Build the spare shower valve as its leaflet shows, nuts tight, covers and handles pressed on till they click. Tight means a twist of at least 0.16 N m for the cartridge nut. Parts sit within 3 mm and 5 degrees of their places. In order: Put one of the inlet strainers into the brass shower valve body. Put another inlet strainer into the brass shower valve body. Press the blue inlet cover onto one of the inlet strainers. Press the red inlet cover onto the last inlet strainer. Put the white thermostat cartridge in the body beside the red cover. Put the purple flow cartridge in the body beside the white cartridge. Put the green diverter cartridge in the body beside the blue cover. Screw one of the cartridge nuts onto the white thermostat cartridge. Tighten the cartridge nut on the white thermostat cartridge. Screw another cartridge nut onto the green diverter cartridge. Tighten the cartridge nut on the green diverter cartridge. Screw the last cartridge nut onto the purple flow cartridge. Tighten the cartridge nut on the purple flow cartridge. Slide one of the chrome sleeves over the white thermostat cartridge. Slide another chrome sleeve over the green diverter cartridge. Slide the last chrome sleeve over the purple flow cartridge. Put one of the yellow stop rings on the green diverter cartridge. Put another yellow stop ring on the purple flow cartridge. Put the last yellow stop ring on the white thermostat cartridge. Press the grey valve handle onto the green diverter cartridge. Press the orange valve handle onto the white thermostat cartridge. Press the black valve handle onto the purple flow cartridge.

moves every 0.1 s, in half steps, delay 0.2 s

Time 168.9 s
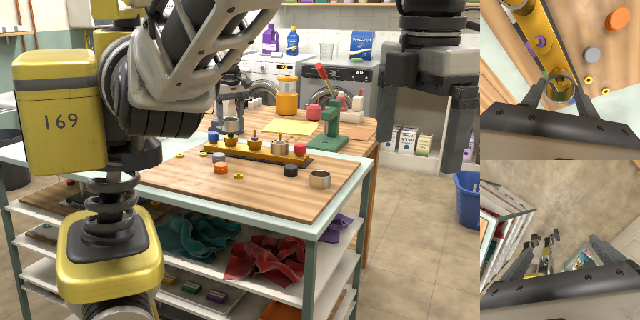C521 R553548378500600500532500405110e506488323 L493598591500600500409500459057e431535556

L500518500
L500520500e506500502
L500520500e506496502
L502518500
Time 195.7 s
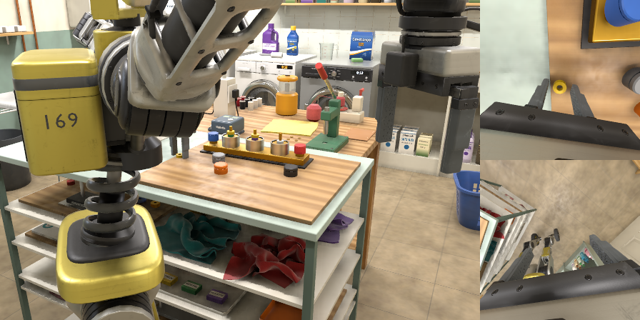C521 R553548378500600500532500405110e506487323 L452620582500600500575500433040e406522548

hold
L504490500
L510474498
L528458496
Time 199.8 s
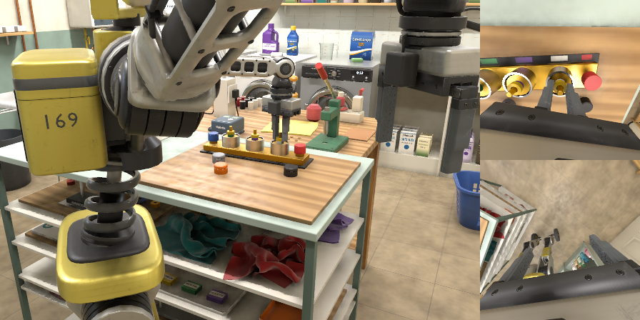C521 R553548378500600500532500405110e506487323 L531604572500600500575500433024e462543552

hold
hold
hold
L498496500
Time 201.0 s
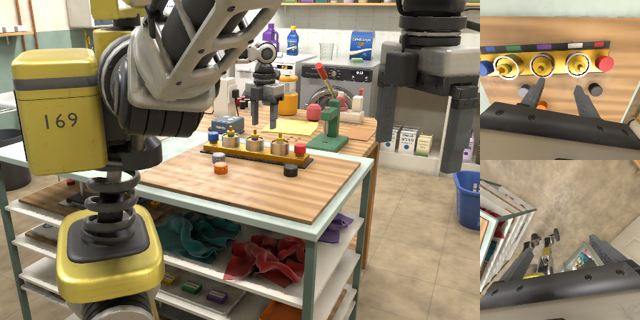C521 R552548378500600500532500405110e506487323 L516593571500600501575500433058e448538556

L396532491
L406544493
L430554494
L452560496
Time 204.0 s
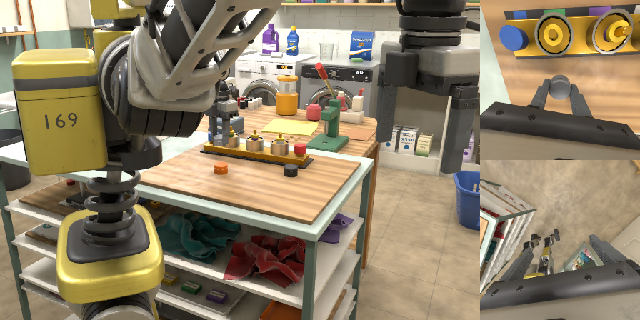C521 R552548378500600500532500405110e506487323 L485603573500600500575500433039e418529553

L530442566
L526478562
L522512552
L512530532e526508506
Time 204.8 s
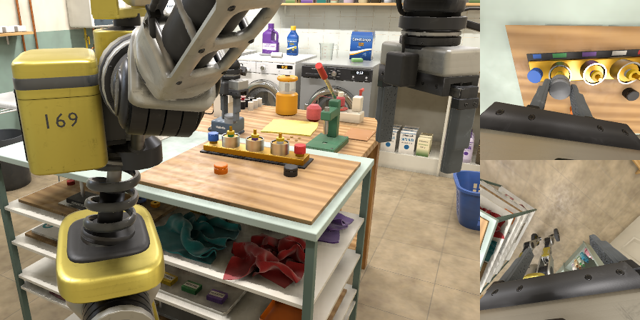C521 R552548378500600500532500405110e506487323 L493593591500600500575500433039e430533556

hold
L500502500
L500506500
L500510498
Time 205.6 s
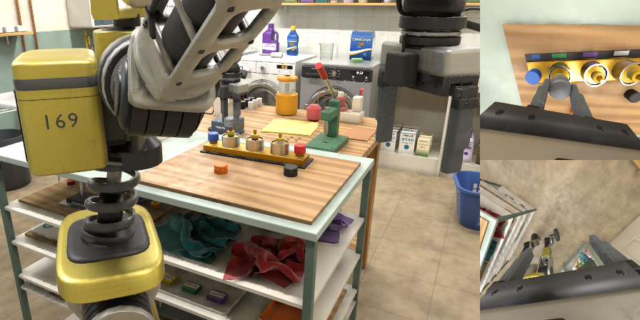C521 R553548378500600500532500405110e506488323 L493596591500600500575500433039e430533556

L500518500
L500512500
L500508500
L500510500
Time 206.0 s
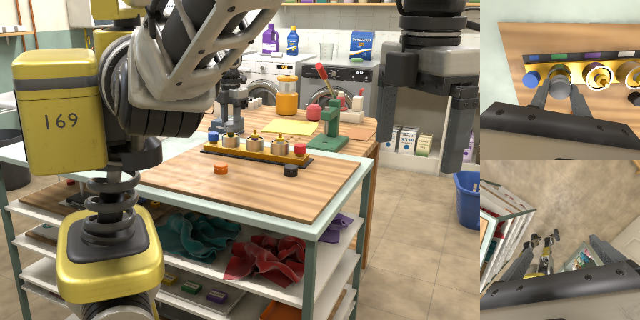C521 R553548378500600500532500405110e506488323 L493600591500600500575500433039e431534556

L500506500
L500500500
hold
hold
hold
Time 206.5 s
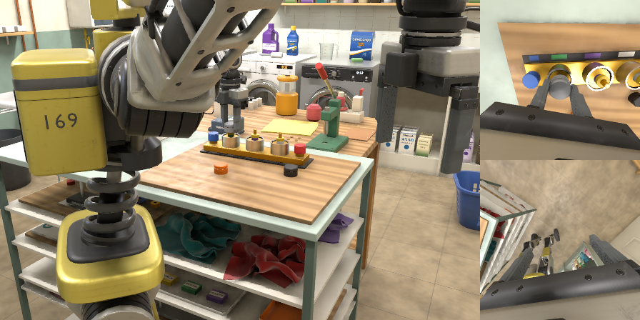C521 R552548378500600500532500405110e506488323 L493600591500600500575500433039e431534556

L500500500500500500520
hold
hold
hold
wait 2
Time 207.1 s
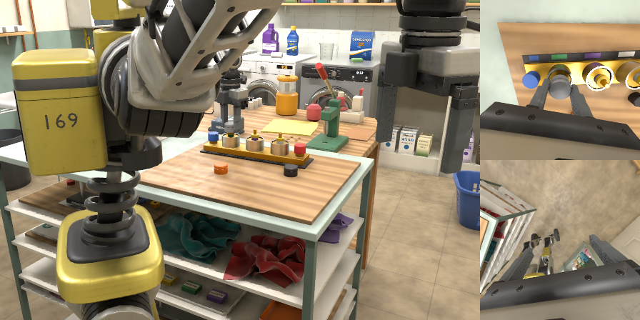C521 R553548378500600500532500405110e506488323 L493600591500600500575500433055e431534556

L500488500
L500470500
L498454486
L494448458
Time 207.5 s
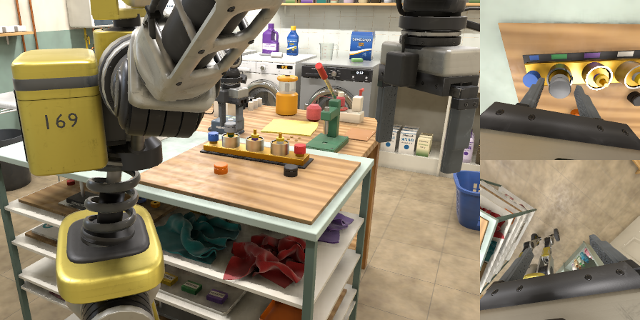C521 R553548378500600500532500405110e506488323 L493598591500600500575500433059e431534556

L490462432
L486494412
L485524404
L485540404
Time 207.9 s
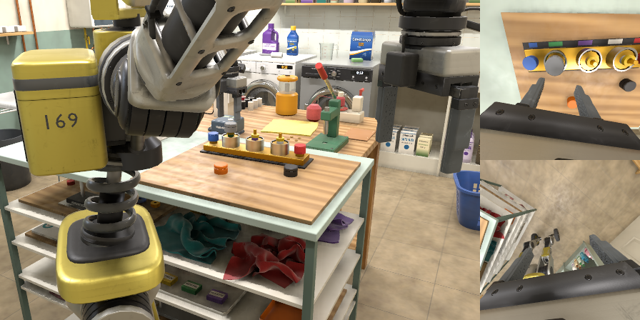C521 R552548378500600500532500405110e506488323 L491589581500600501575500433059e425531555

L485548408
L488554412
L488554424
L490552438
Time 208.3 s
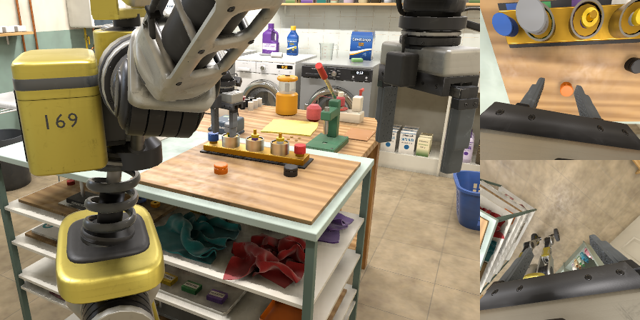C521 R552548378500600500532500405110e506488323 L488598561500600501575500433059e418529553

L494544456498500500500
L496536474
L500524488
L500512494
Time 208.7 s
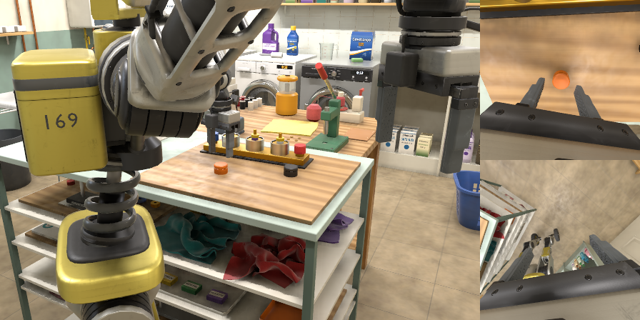C521 R552548378500600500532500405110e506488323 L486608549500600500575500434059e418529553

hold
hold
L500518502
L500536502
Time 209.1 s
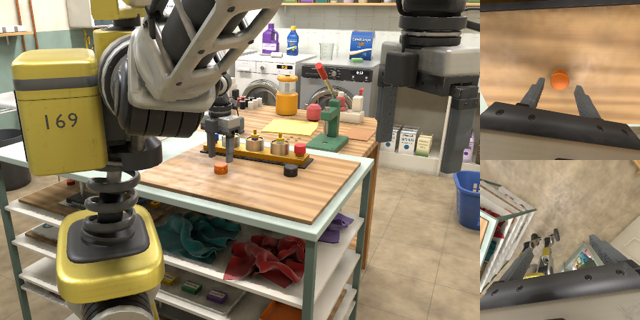C521 R553548378500600500532500405110e506488323 L486611548500600500575500433059e419530554

L500540502
L498532502
L500518500
hold
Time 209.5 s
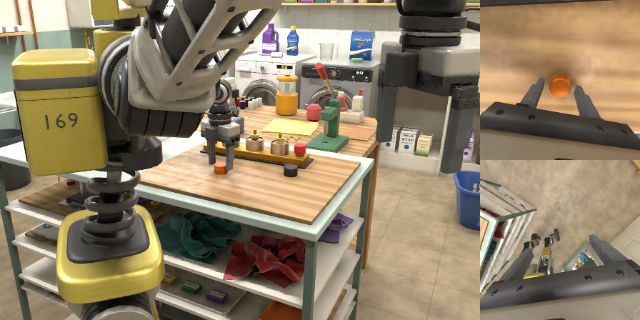C521 R553548378500600500532500405110e506488323 L486617548500600500575500433059e421532554

L500500500
hold
L500500500500500500460
L500500500500500500460
L500500500500500500460
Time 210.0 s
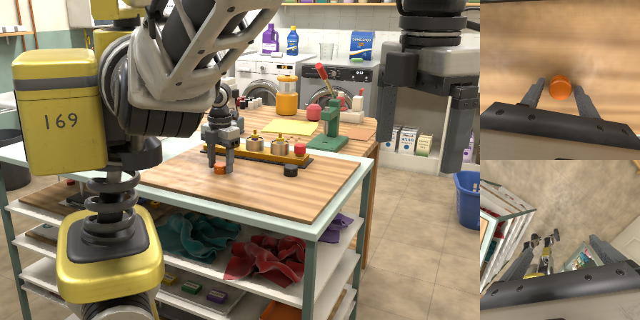C521 R553548378500600500532500405110e506488323 L486619548500600500575500433059e422532554

L500500500500500500490
L502496500500500500490
L506480504500500500490
L516460508
L534442520
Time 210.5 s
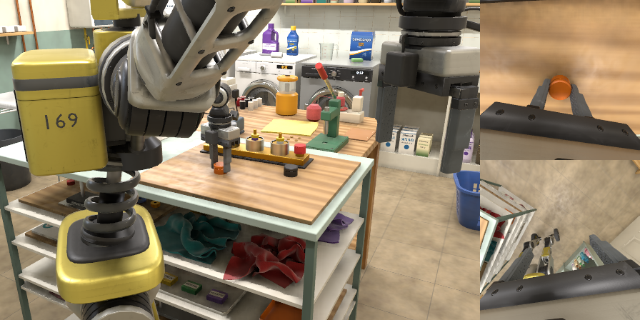C521 R552548378500600500532500405110e506488323 L486619548500600500575500433039e422532554

L556432532
L572434540
L580440542
L584446546e576512510
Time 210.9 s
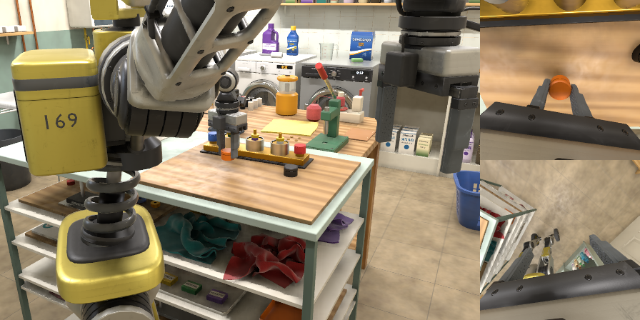C521 R552548378500600500532500405110e506488323 L493607552500600500575500434039e424533555

L586452548
L588458550
L586468548
L578480544
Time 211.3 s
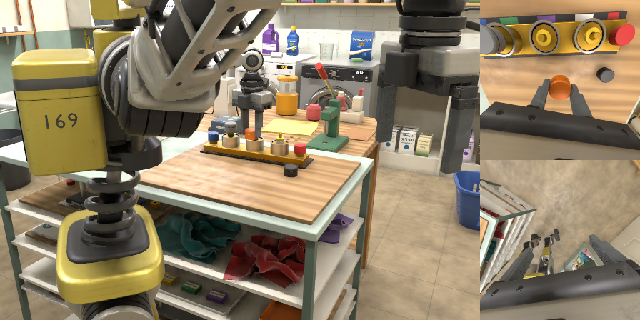C521 R552548378500600500532500405110e506488323 L511595562500600499575500433039e439536556

L566496536
L546512526
L524522514
L508518506
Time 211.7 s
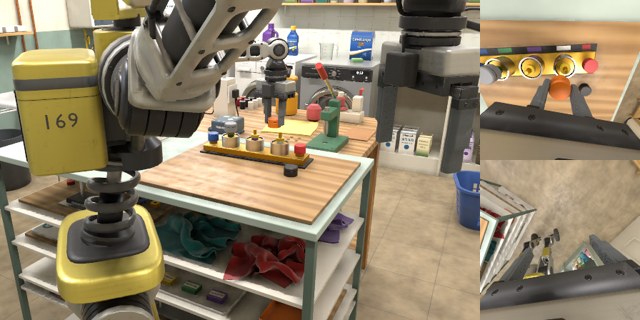C521 R553548378500600500532500405110e506488323 L528591571500600499575500433039e458538554

L502508502
hold
hold
L500506500
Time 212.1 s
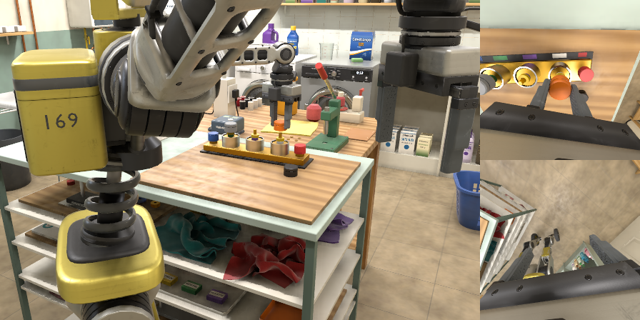C521 R552548378500600500532500405110e506488323 L531594572500600500575500433039e462539553

L498510500
L500514500
L500516500
L500520500
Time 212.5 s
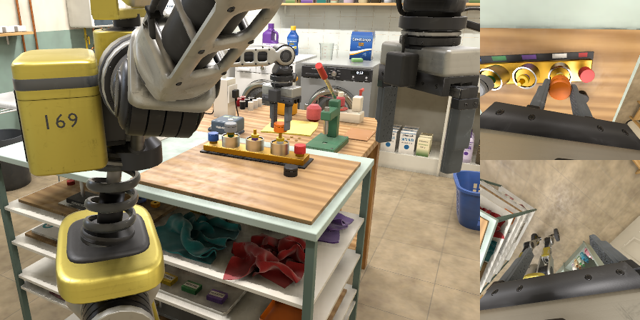C521 R553548378500600500532500405110e506488323 L531595572500600500575500433039e462539553

L500522500
L500518500
L500512500
L500510500
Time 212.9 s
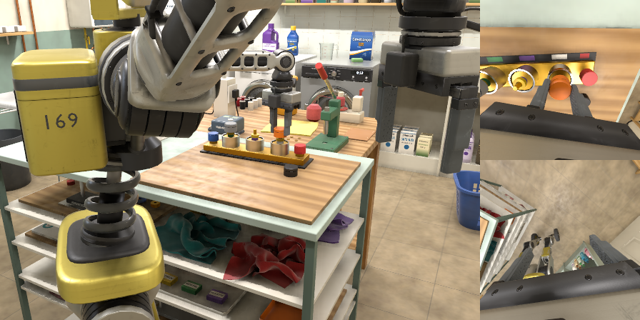C521 R553548378500600500532500405110e506488323 L531600572500600500575500433039e462541553

hold
L498506502
L498502502
L498500500
hold
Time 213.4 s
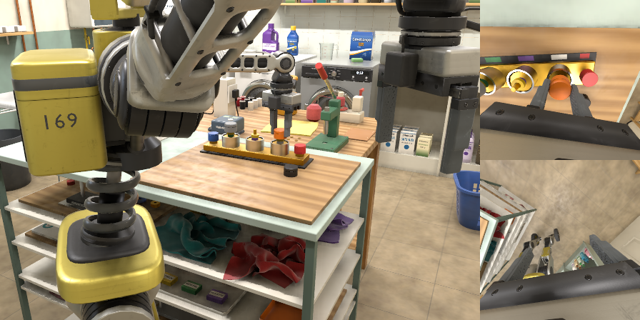C521 R552548377500600500532500405110e506488323 L531600572500600500575500433039e462541553

hold
L500500500500500500519
hold
hold
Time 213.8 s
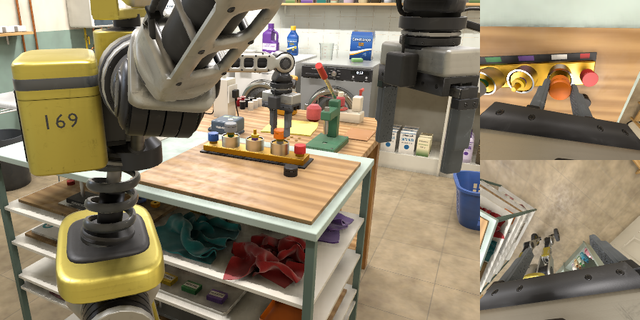C521 R552548378500600500532500405110e506488323 L531600572500600500575500433039e462541553

hold
L500496500
L500478500
L502456496
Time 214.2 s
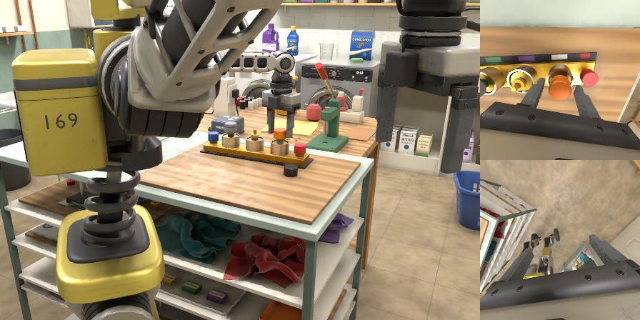C521 R553548378500600500532500405110e506488323 L531600572500600500575500434058e462541553

L506444470
L512448440e496482502
L518478416e504490500
L517514404
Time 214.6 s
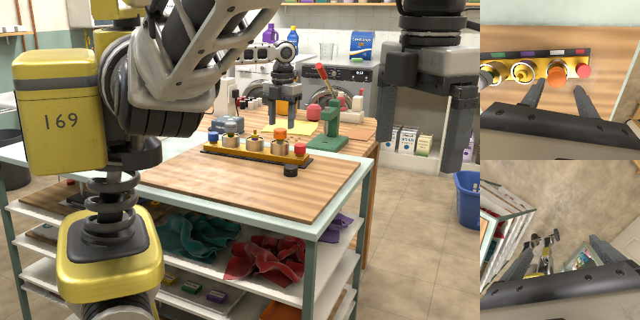C521 R552548378500600500532500405110e506488323 L532591568500600500575500433058e461539553

L517548408
L516566422
L510574446
L506570468
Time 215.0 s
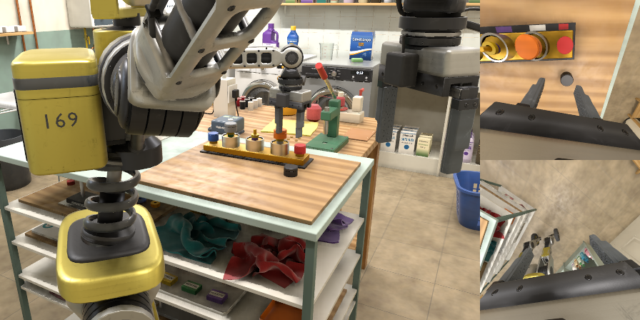C521 R552548378500600500532500405110e506487323 L535596549500600500575500433058e463540553

L502558486
L502540494
L500520498
L500506500
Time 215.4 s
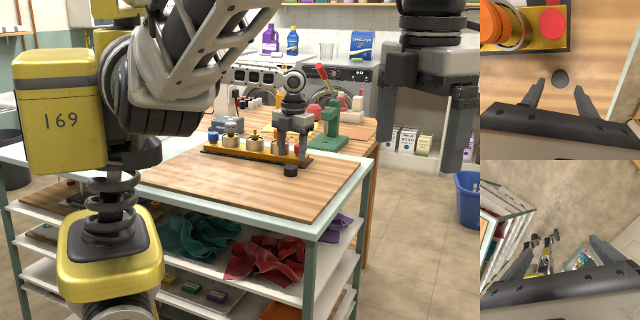C521 R553548378500600500532500405110e506487323 L536609543500600500575500434058e465546551

hold
hold
L498518500
L498536500
L500540500
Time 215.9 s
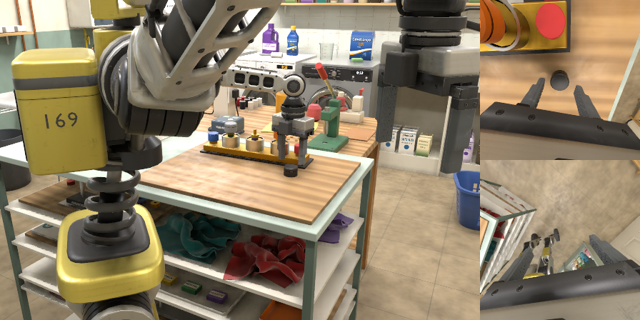C521 R552548378500600500532500405110e506487323 L537611543500600500575500433058e465547550

L500532500
L500520500
hold
hold
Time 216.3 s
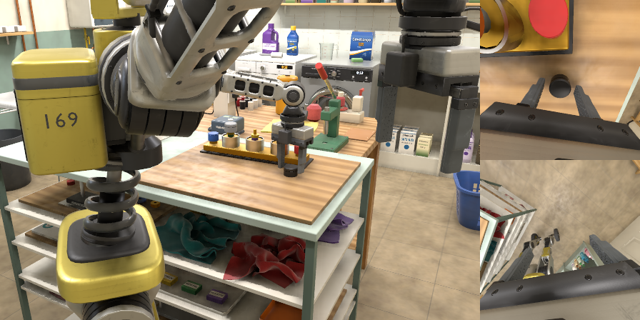C521 R553548378500600500532500405110e506487323 L536618543500600500575500433058e466550549

hold
L500498500500500500460
L500500500500500500460
L500500500500500500460
L500500500500500500490
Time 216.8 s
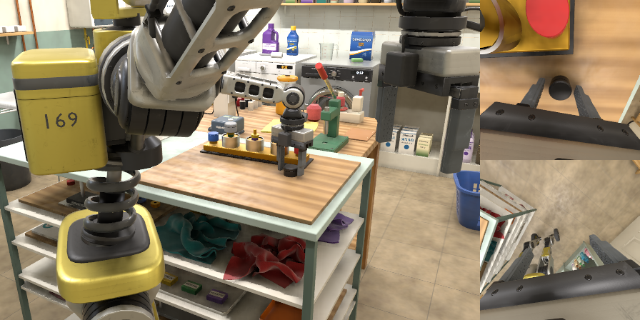C521 R553548378500600500532500405110e506487323 L536619543500600500575500433046e466550549

L500490500500500500490
L500470500500500500490e498482506
L498444506e494472510
L492422512e490470512
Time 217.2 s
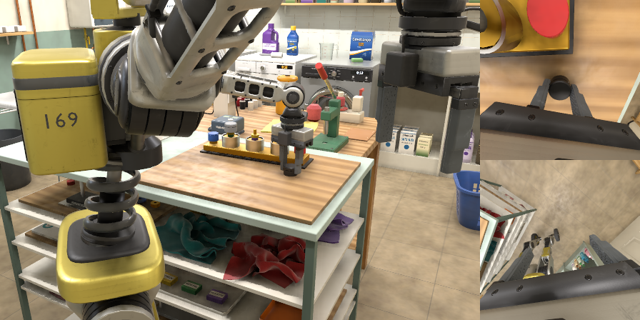C521 R553548378500600500532500405110e506487323 L536617543500600500575500433039e466550549

L484412522e482468514
L476410536e472462516
L468418550
L460432562
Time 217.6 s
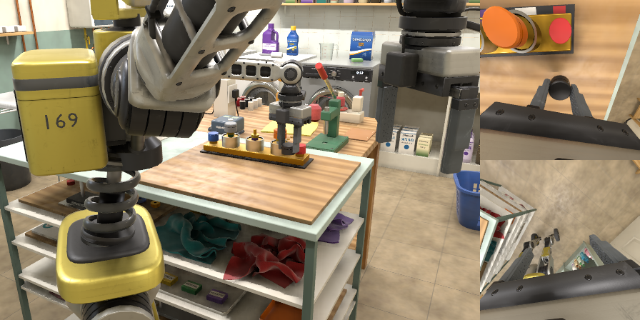C521 R553548378500600500532500405110e506488323 L534601546500600500575500433039e463543552

L454448574
L450464582
L448482584
L448498584
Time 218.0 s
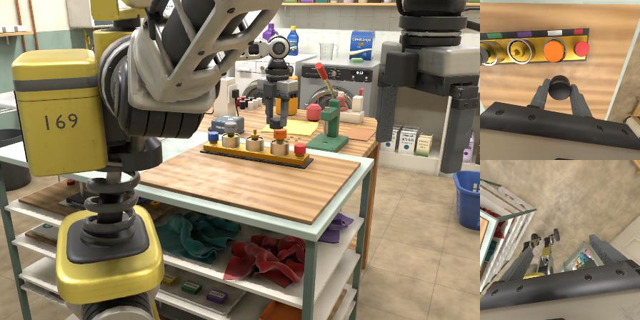C521 R553548378500600500532500405110e506488323 L525587560500600500575500433039e455537555

L452514574
L462528560
L474534542
L486532522
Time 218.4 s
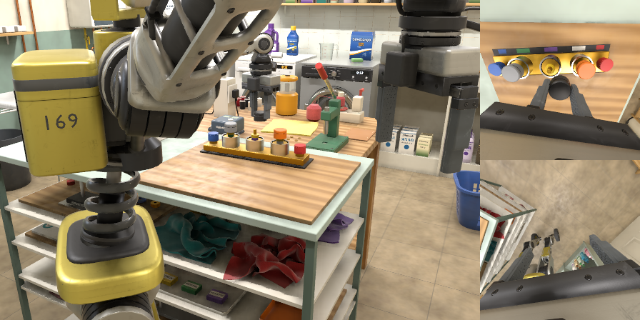C521 R552548378500600500532500405110e506488323 L515588577500600499575500433039e447536556

L494524510
hold
hold
hold
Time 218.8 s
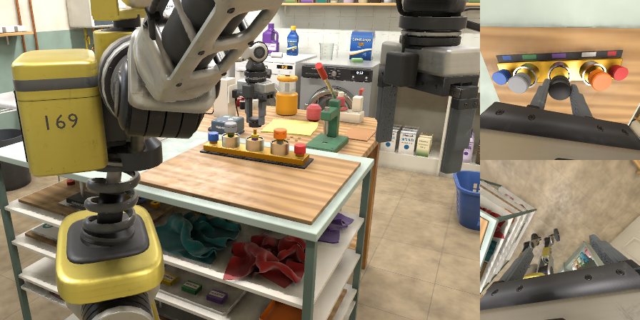C521 R553548378500600500532500405110e506488323 L512594582500600500575500433039e445537556

L500504500
L500510500
L498516500
L500516500
L500520500
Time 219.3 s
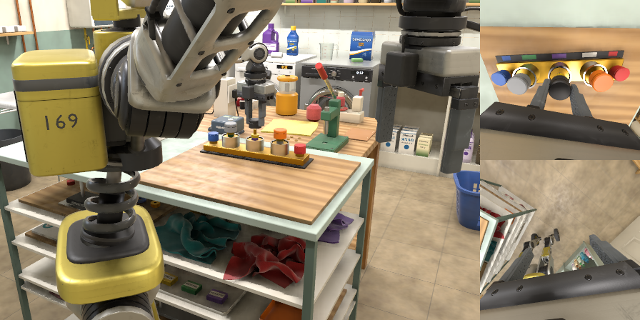C521 R553548378500600500532500405110e506488323 L512594582500600500575500433039e445537556

L500522500
L500518500
L500512500
L500508500
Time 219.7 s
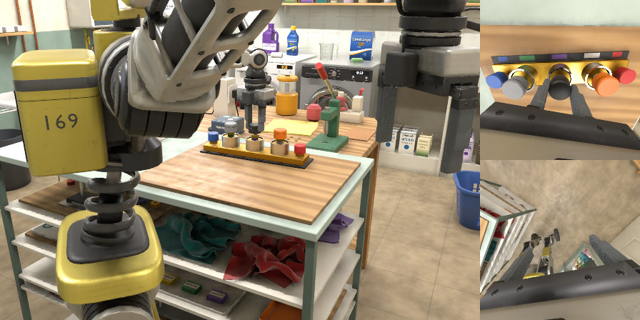C521 R553548378500600500532500405110e506488323 L512599582500600500575500433039e445538556

L500510500
L500506500
L500500500
hold
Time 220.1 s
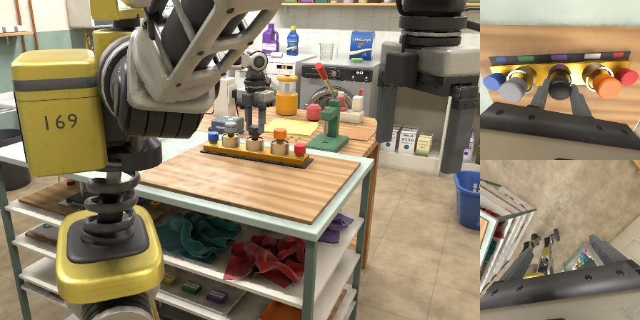C521 R552548377500600500532500405110e506488323 L512600582500600500575500433039e445539556

hold
hold
L500500500500500500540
L500500500500500500540
L500500500500500500540
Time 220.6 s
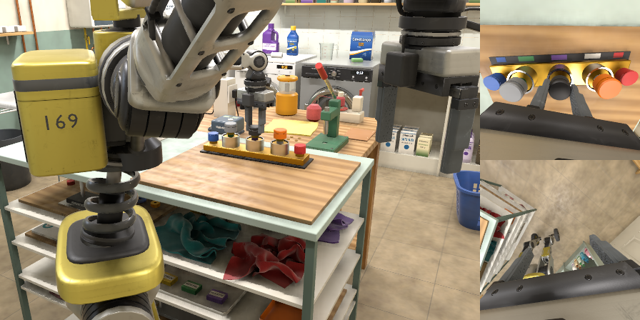C521 R552548378500600500532500405110e506488323 L512600582500600500575500433039e445539556

hold
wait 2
L500490500
L500472500
L492452490e484480502
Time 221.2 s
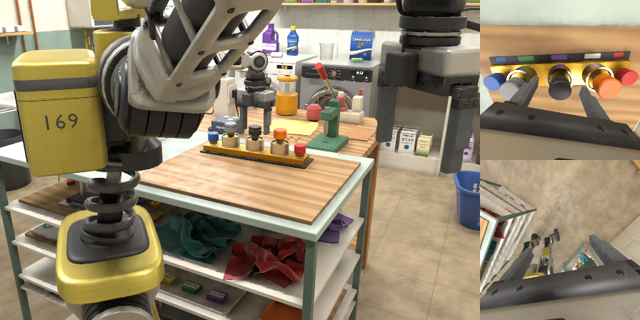C521 R553548378500600500532500405110e506488323 L512600582500600500575500433080e445539556

L480438470e470472504
L466434452
L458438440
L454444436
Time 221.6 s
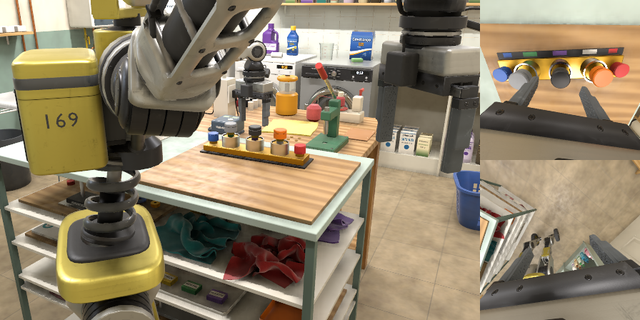C521 R553548378500600500532500405110e506487323 L510591579500600500575500433080e442535556

L454448432
L456458436
L462468444
L470482456
